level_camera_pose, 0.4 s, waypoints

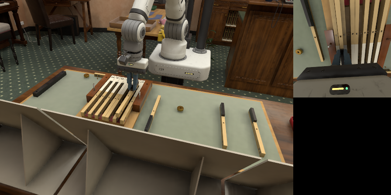R -39 435 734, -1 100 -3, -97 0 25, 10. Base. Camera 529, 2 55 83, 100 -4 0
R490609433499600497403500525010 B500500500

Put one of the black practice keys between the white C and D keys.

R491610433499600497403500525000
